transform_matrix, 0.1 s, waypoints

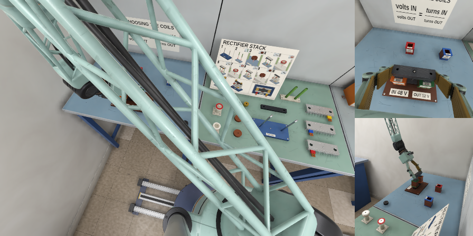R 516 651 142, 63 2 -78, 3 -100 0, 133. Camera 43 227 816, 46 13 -88, 26 -96 0
matrix: 0.776 0.032 0.630 0.516 0.023 -0.999 0.023 0.651 0.631 -0.003 -0.776 0.142; gripper: 0.133

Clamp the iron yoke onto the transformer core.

matrix: 0.775 0.032 0.631 0.516 0.022 -0.999 0.024 0.651 0.631 -0.004 -0.776 0.144; gripper: 0.120
